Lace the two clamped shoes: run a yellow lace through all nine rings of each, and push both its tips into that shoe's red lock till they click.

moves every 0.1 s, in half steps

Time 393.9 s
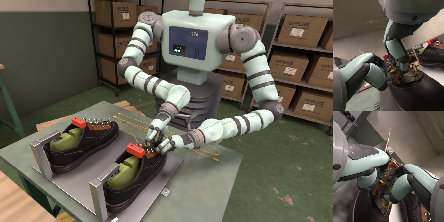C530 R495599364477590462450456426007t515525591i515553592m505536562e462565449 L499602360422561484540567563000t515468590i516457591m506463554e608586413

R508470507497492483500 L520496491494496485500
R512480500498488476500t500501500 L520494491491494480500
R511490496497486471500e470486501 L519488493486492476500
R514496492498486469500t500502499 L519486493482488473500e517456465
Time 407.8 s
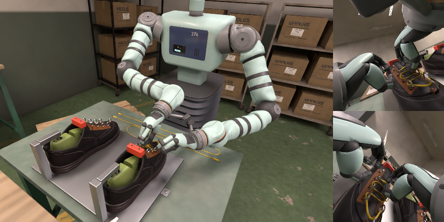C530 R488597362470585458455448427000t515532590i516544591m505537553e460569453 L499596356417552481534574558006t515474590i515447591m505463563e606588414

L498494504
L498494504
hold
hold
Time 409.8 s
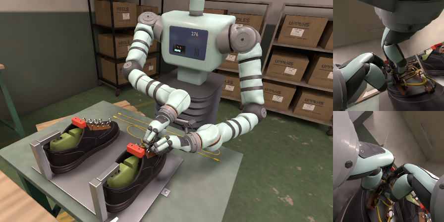C530 R491598359465583456456444430000t515532590i516544591m505537553e466568450 L494598356416550481533576555000t515470590i516455592m505463562e597595421

Lt501494498i501504498
Lm500500497
Rm500501499 L499496503i500505498m500500497
R500498500t501508496i501493496m500500501
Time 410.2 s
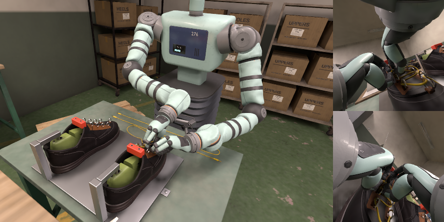C530 R491598359465583456456444430000t515532590i517544591m505537553e466568450 L494598356416550481533576555000t515468590i516456591m505463558e597595421

Rt500501499i499502499m500500505 L501496502t500495498i501505497m500500497
R501496502t500496501i499508501m500498507 Li501506497
Rt500495501i499508501m500499507 Lm500500498
Rt500495501i499507501m500499503 Li501506496m500500498
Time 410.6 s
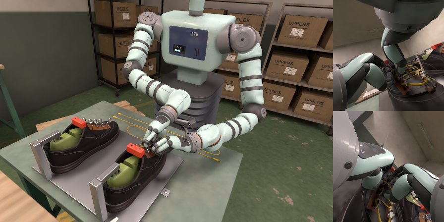C530 R492598359465583456456444430003t514528590i515551592m505536561e467568450 L495598356416550481533576555000t515468590i516456592m505463555e597595421

R500494504501500497500t500496500i499502500m500501503 L501496502m500500498
R503482510500498493500 L509498495499498498500t501494497
R508470514498496489500m500501501 L516498491496496493500i501506496m500499498
R509472508499492482500t501500500 L517494493495496487500
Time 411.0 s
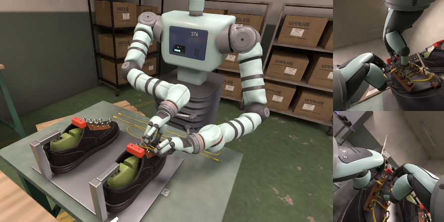C530 R493594360472585455454447428007t514525590i515553592m505536562e465568451 L497599354418553479535576555000t515468590i516456591m505462553e599593419

R512482500501488474500t500501500 L518488494493494483500e564412407
R512490493501486469500 L520486495489490477500t501493497i502507496e553392404
R513494490500486468500t500501500 L522488494488488472500e535396417
R511498491500486468500 L522490494488486472500e519416441
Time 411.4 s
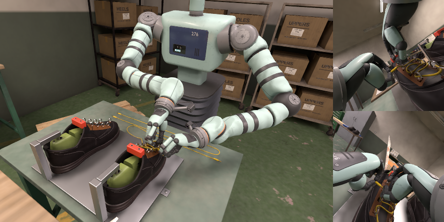C530 R497593358497589455451459423006t515526590i515553592m505537562e460567452 L502597352431564467544573552000t515468590i516457591m505462552e611572400

R512498493500488472500 L519490496489488474500
R507496496500494484500 L511490498493494483500
R503498501499498494500
hold
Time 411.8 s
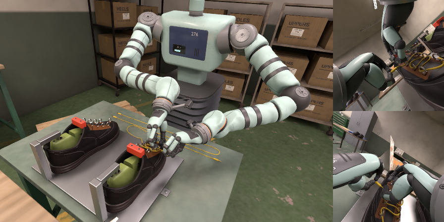C530 R499593357508589454450464421006t515526590i515553592m505537562e457567452 L504597351439569462549571551000t515468590i516457591m505462552e612564395

R499496503
hold
hold
R510506497508506509500
R518514492516510516500
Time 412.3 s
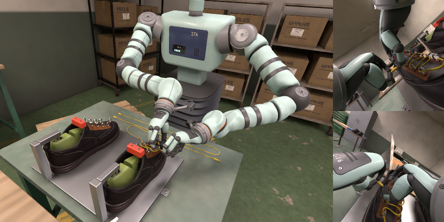C530 R500595356503591458449465421006t515526590i515553592m505537562e460566451 L504596351439569462549571551000t515468590i516457591m505462552e612564395

R517514493512508512500
R509510495506504506500
R500504500
R498500504t500502500i500497500
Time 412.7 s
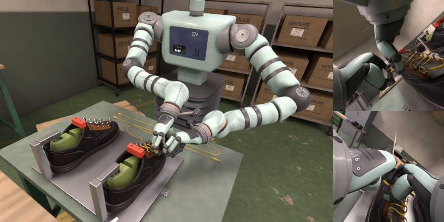C530 R501597355498593462449466421006t515526590i515553592m505537562e466565448 L504597351439569462549571551000t515468590i516457591m505462552e612564395

R499498503t500504500i501495500
Ri501495500
Rt500503500i501495500
Rt500503500i500495500 Lt501495497i501504497
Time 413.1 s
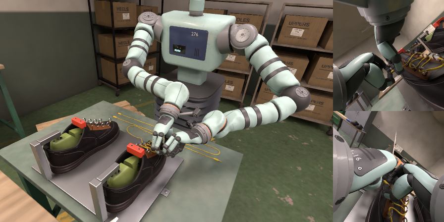C530 R502597355498593462449466421000t515530591i516547592m505537562e467565448 L504596351439569462549571551000t515468590i516457591m505462552e612564395

Rt500503500i500495499
R499496503t501503498i501496497 Lm500500501
Rt501507495i502493494m500500497
Rt501511493i502490492
